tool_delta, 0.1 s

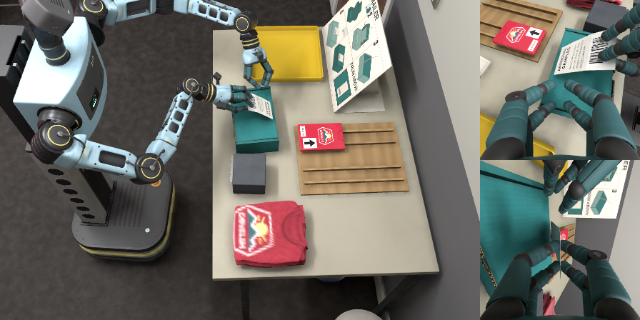R 3 1371 988, 88 47 9, 47 -88 5, 0, tips 19 -5 129, 19 5 130, -19 5 130, -19 -5 130. L 47 1395 1082, 23 76 -60, -93 0 -36, 11, tips 19 14 131, 19 -14 131, -19 -14 131, -19 13 131. Base. Camera 2328, -2 87 48, 100 2 0

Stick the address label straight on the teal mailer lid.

R500480505t500502499i500495498m500495498r500505498 L508502509500500500501t500500500i500500500m500500500r500500500 B500500500
